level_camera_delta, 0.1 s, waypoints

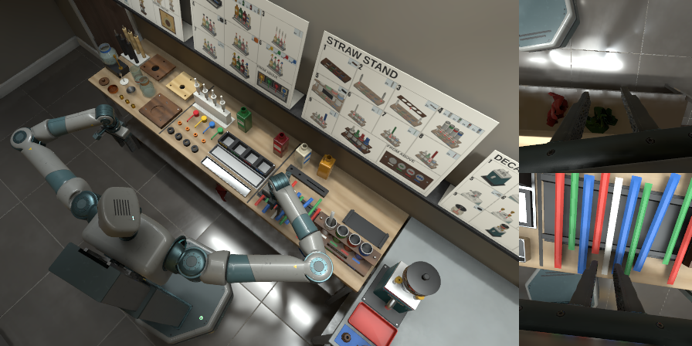R 50 1424 546, -2 100 -3, 77 0 -63, 28. L -675 1403 873, 0 100 0, -88 0 47, 55. Base. Camera 1488, -1 89 46, 100 2 0

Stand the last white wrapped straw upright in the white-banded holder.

R498516499500500500490 L500500500500500500500 B500501500
